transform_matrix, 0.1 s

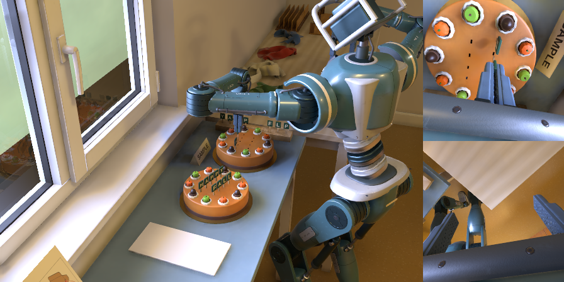R 338 -319 304, 0 0 -100, 0 -100 0, 110. L 386 191 130, 0 -1 -100, 85 53 0, 3. Base. Camera -860 1300 1070, 67 -53 -51, -62 -78 -1
right matrix: 1.000 0.000 0.000 0.338 0.000 -1.000 0.001 -0.319 0.000 -0.001 -1.000 0.304; gripper: 0.110
left matrix: -0.530 0.848 0.004 0.386 0.848 0.530 -0.007 0.191 -0.008 0.000 -1.000 0.130; gripper: 0.003
base: 0.000 0.000 0.000

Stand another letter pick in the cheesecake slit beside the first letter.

right matrix: 1.000 0.000 0.000 0.338 0.000 -1.000 0.000 -0.319 0.000 0.000 -1.000 0.304
left matrix: -0.529 0.849 0.006 0.386 0.849 0.529 -0.007 0.191 -0.009 0.001 -1.000 0.122; gripper: 0.000
